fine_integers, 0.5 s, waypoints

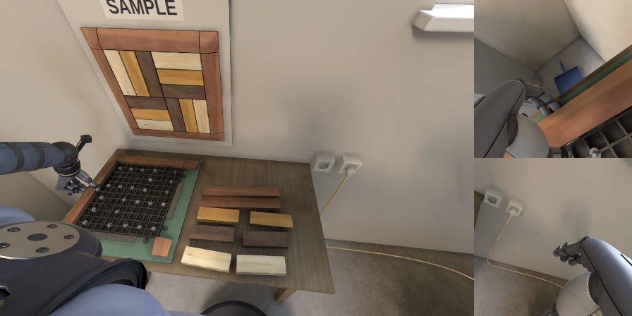R 381 -360 386, 0 0 -100, 100 0 0, 96, tips 15 -12 123, 21 106 124, 4 106 125, -13 107 122, -28 104 102. L 273 717 34, 8 -24 -97, 30 -92 25, 50, tips 16 -14 124, 24 -79 125, 6 -79 125, -10 -43 56, -22 -42 51. Base. Head 24 47. Camera 123 33 655, 62 28 -73, 41 -91 0
38059,-36002,38566,22213,22214,-10,9600,1494,-1205,12306,2111,10565,12424,395,10632,12533,-1255,10668,12163,-2815,10436,10223,27324,71724,3419,28545,4460,569,5004,1568,-1367,12432,2371,-7885,12504,601,-7856,12500,-1018,-4259,5554,-2188,-4172,5072,0,0,0,4191,8198

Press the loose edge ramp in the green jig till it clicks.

38057,-36009,38568,22215,22214,-6,9600,1492,-1200,12307,2113,10562,12425,393,10631,12533,-1256,10666,12164,-2816,10434,10224,27292,71787,3971,28521,4462,579,5735,1564,-1115,12434,2364,-8442,12501,604,-8191,12499,-1003,-4022,6096,-2097,-3949,5592,1,1,1,4187,8200
